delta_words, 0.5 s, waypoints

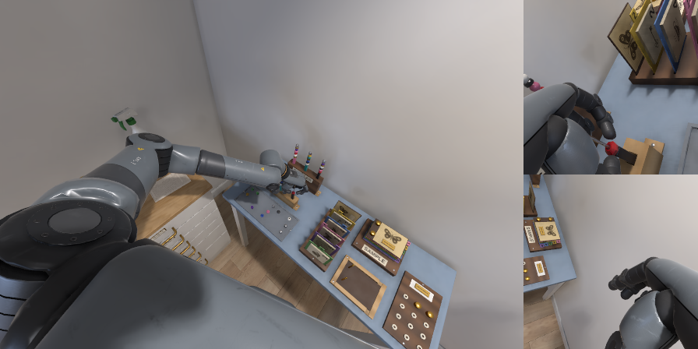R 708 197 -139, 1 96 -28, 13 28 95, 96, tips 17 -13 122, 29 106 123, 6 107 125, -18 107 121. L 135 667 409, 0 100 1, -99 0 -13, 9, tips 17 -28 108, 25 -62 109, 6 -45 66, -13 -42 58. Base. Head 22 53. Camera 1559, 0 80 60, 100 0 0

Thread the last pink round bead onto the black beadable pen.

R right 0 tipaway 0t500500500i500500500m500500500r500500500 L up 20 open 2t500500500i501496499m500501508r500501508 B500500500 E500500
